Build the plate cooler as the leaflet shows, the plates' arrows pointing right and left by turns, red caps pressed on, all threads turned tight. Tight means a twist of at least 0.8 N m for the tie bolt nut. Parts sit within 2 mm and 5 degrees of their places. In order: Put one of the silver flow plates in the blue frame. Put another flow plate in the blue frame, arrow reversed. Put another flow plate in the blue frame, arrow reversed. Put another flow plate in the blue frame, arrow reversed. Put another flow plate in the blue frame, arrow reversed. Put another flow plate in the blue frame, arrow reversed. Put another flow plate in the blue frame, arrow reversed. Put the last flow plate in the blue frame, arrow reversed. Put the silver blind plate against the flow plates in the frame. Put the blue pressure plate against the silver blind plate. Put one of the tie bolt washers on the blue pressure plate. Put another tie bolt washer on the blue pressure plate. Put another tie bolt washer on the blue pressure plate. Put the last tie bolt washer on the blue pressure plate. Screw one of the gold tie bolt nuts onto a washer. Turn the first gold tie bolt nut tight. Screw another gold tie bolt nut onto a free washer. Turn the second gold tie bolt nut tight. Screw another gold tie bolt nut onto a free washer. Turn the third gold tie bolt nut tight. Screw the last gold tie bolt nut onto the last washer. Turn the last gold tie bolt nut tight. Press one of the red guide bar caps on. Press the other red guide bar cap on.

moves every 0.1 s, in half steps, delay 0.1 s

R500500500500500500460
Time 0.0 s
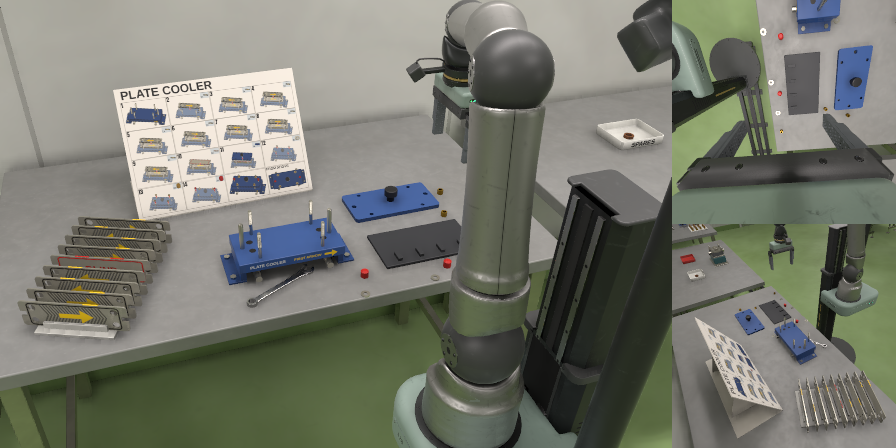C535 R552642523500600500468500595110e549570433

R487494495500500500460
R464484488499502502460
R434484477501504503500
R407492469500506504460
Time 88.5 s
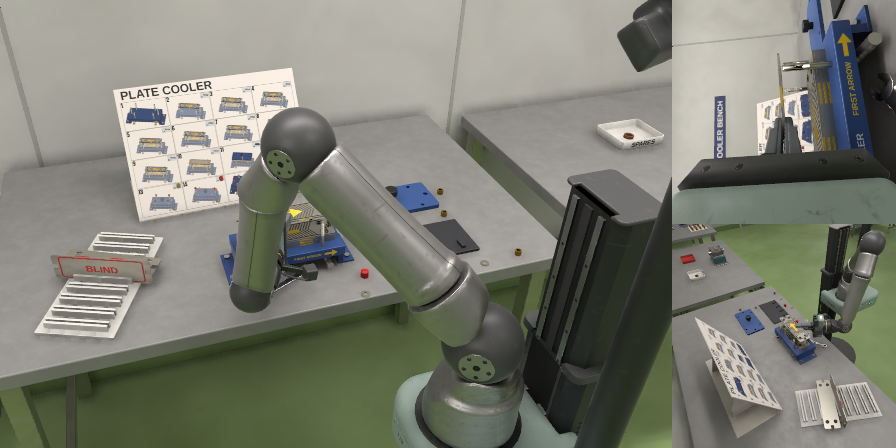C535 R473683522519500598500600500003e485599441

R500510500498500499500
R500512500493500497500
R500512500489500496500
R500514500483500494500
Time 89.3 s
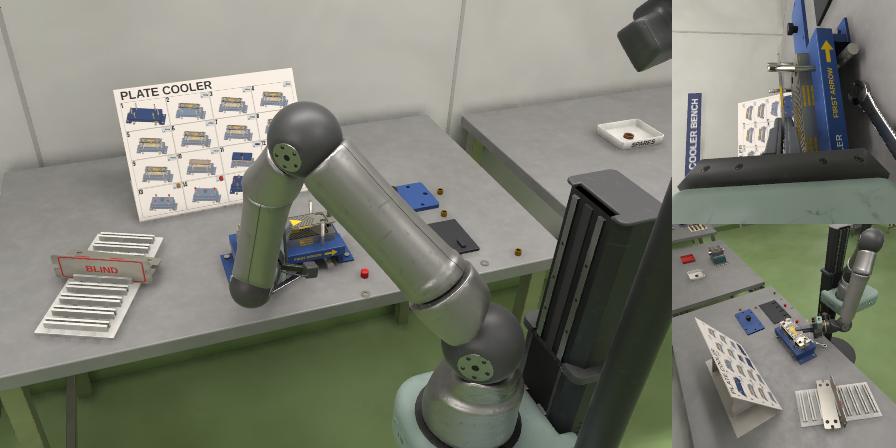C535 R473689522520516597506598483003e488596442

hold
hold
hold
R500500500500500500510
R500500500500500500507
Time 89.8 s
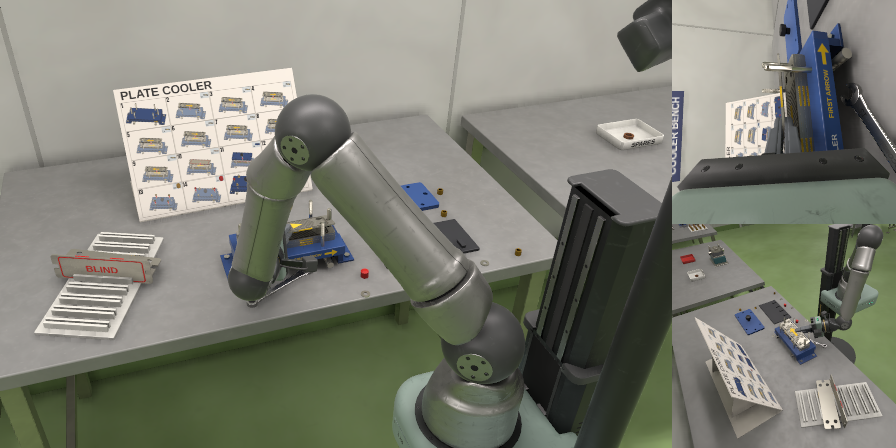C535 R473690522520523595509597475003e490595442

hold
hold
hold
hold
R495494479
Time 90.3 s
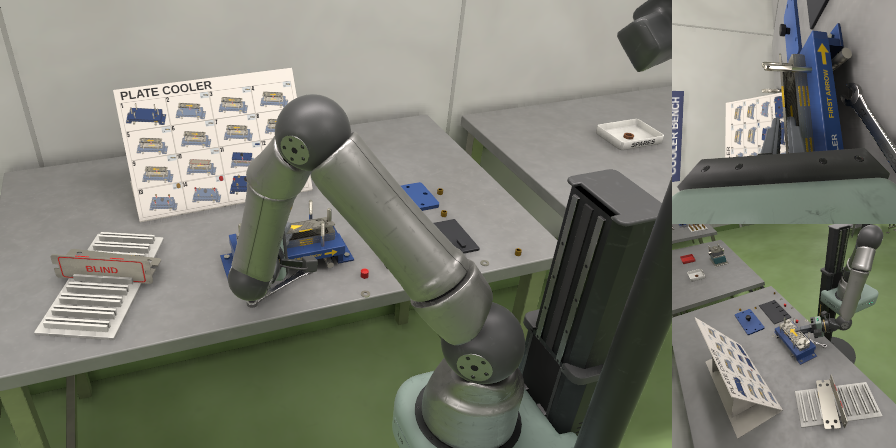C535 R473690522520523595509597475009e490595442

R490486458
R490470453
R487456467500498500500e533466481
R466442489494488500500
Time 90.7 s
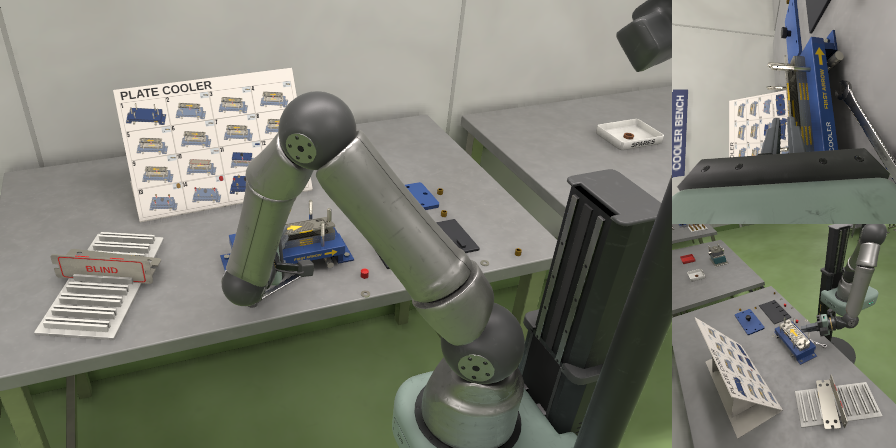C535 R472686514520523595509596475009e492592438

R439444509485476499500
R407464518479462494500
R383486521476452491500
R373498520479444488500
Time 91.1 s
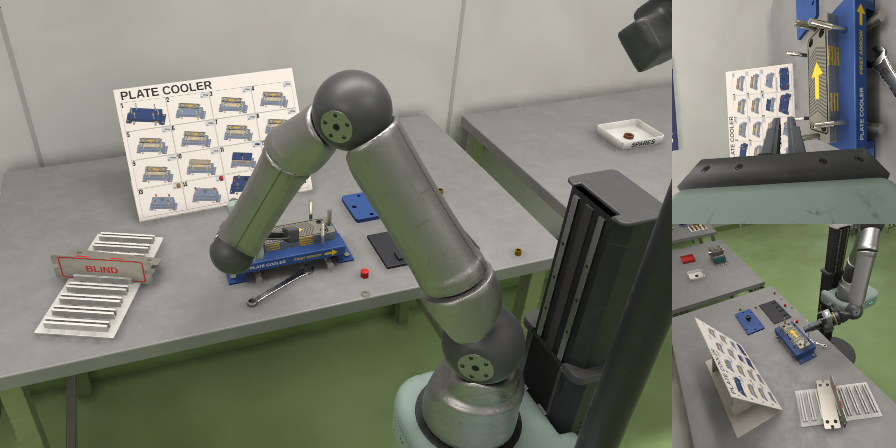C535 R456676516500534594518592466009e502584436

R375500514482438485500
R379500507486436482500
R383498502491436479500
R387498497496434477500
